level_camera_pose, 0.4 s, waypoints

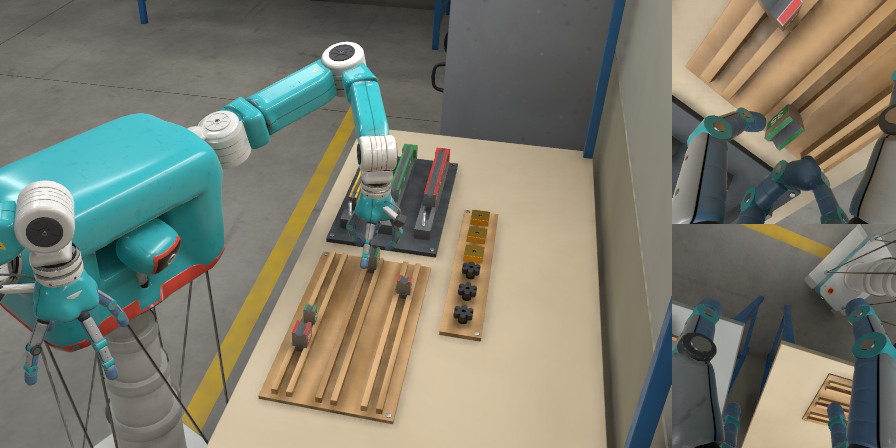R -354 726 769, 0 100 0, 64 0 77, 126, tips 0 -73 123, 72 0 123, 0 72 123, -72 0 123. L 76 934 1298, 0 100 0, -24 0 -97, 72, tips 0 102 102, 30 0 123, 0 17 79, -30 0 123. Base. Camera 1871, 0 56 83, 100 0 0
R412682442500600500564500577126t500500500i500500500m500500500r500500500 L519733575500600500476500403072t500500500i500500500m500500500r500500500 B500500500

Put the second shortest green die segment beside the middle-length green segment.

L519738575500600500476500403072
